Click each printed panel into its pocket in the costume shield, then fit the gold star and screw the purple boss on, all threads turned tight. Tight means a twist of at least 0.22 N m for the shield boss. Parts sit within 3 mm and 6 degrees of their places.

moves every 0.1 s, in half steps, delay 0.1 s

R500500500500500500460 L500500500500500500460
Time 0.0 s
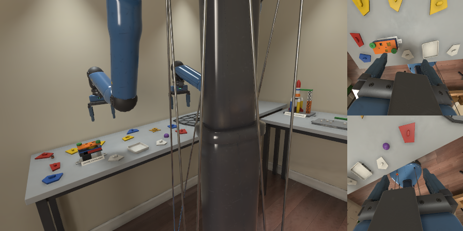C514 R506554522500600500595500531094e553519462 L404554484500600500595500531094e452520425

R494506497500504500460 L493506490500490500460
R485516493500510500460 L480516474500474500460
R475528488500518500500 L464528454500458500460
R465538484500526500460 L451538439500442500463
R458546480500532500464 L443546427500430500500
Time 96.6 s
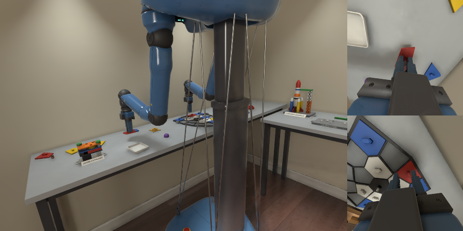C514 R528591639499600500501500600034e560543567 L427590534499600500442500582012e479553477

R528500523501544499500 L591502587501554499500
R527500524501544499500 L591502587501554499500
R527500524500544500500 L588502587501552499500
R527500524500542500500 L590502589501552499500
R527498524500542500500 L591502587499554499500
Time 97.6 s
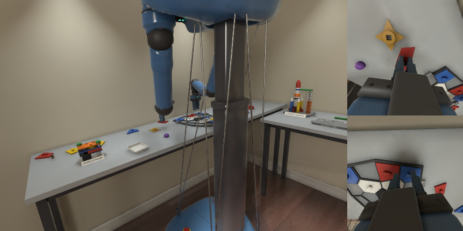C514 R543590652500600500576500565034e564539576 L476590582499600500538500593012e485544506

R522500520500534500500 L574500570500544500500
R517500514500528500500 L559500554501534499500
R511498509500518500500 L539500537501522499500
R507496504500510500500 L521500521501514499500
L508498509
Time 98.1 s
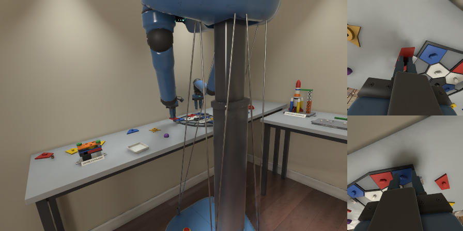C514 R548591657500600500591501542034e565537579 L492591598499600500565501576012e490536518

hold
hold
L500500500
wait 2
R499500499
hold
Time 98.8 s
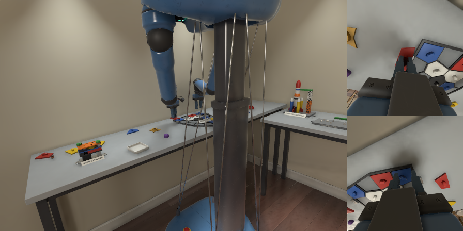C514 R548590657500600500591501542034e565537579 L492591598500600500566500575012e490536518

hold
R500498500500502500500
B500499496
B501497485
B502494471
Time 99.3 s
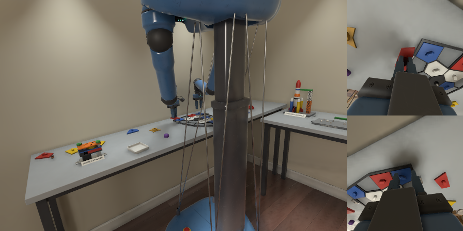C514 R553590657500600500592500538034e567537579 L496591600500600500569499573012e492536520

R503502500500500500500 B503491457
B504488446
B505486437
B505485431
B504485429
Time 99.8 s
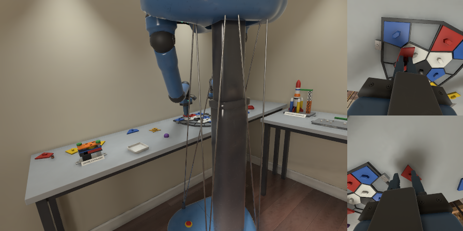C514 R599591656500600500599500516034e593537577 L531591615500600500584500555012e506536536

B504486430
B504487434
B504488441
B503489451
B502492463
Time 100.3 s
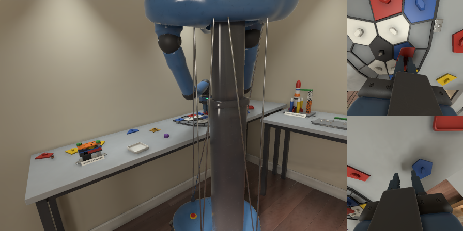C514 R640591646500600500600500495034e620537568 L564591619500600500593500536012e526536549

B502495477
B501498490
hold
hold
hold
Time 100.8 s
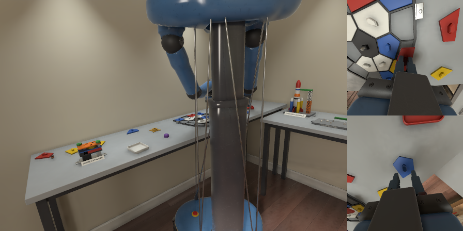C514 R647590642500600500600500490034e624537566 L570591619500600500595500532012e529536551

hold
R503500500
hold
hold
hold
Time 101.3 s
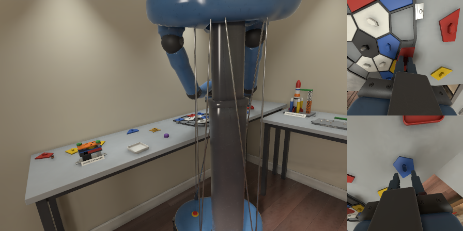C514 R648590643500600500600500490034e624537566 L571591619500600500595500532012e529536551

R497516503 L499518501
R497534508500498500500 L497536503
R497532506 L497532503
R499520501 L500520503
R500510500 L500510500
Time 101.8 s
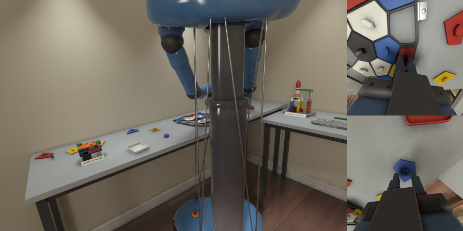C514 R647597644500600500600500491034e624536567 L570597620500600500595500532012e529536551

R501502499501500499500
hold
hold
R501500501 L500504500500498500500
R503502503 L500508500500496500500
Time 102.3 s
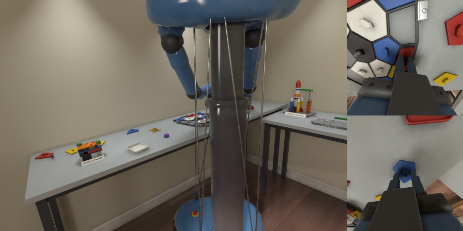C514 R647597644500600500600500491034e624537567 L570598620500600500595500533012e529536551

R501504501500502500500 L500512500
R501504499 L500514500
L500520500
R500502500 L500530497
R499504501 L500534497
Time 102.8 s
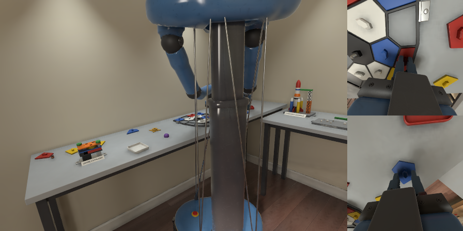C514 R647598643500600500600500490034e624536567 L570600620500600501594499534012e530536552

R501508504 L499540496
L499542496
R501510507 L499536496
R501514504 L499520496
R501518504 L499504496
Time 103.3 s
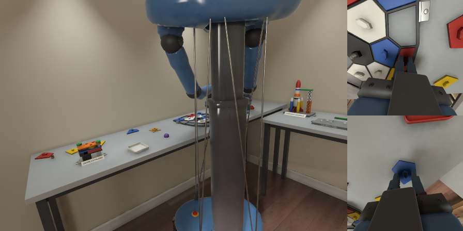C514 R647599643500600500600500490034e624536567 L570600620500600501594499534012e529536552

R501514504 L501500496
R501506501 L501496496
hold
hold
hold
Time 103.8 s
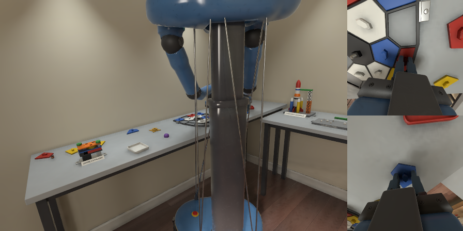C514 R648602644500600500600500490034e624536568 L570600620500600501594500534012e529536551

R499500499
hold
hold
R500498497
hold
hold
L500498497500500500500
R500498497
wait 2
R500500500500500500466 L500498497500500500522
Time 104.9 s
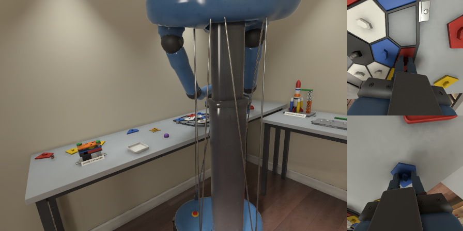C514 R648602644500600500600500490034e624536567 L570600620500600501594500534012e529536551

hold
hold
R500498497
hold
L500500500
hold
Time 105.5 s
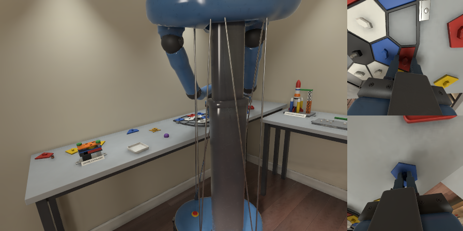C514 R648602644500600500600500490012e624536567 L570600620500600501594500534034e529536551

hold
L500498500
R500484500 L499482499497500500500
R499466499 L499462496
R485456493500496500500 L482454493
R466454485500492500500 L456460484500498500500
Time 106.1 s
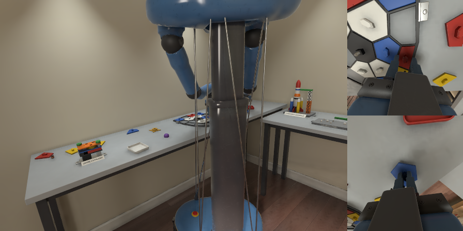C514 R647597644500600500600500491012e623537566 L570595620500600500594500534034e528537550

R444464480500488500500 L425474475
R425478472499484501500 L403490466
R414490466499482501500 L387500462500498500500
R406496464500482500500 L377502460
R404500462500480500500 L373502459
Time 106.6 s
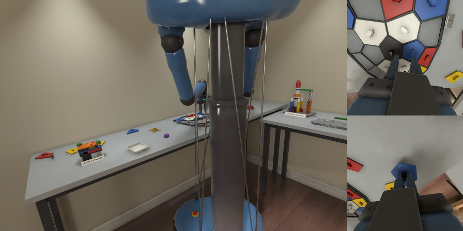C514 R629590636500600500600500505012e614544557 L545590612500600500594499535034e514547537

R406500464499480501500 L375500458499498501500
R406500464499480501500 L375500458
R406500464500480500500 L373502459499498501500
R404500462500480500500 L373502459
R404500462499480501500 L373500459501498501500
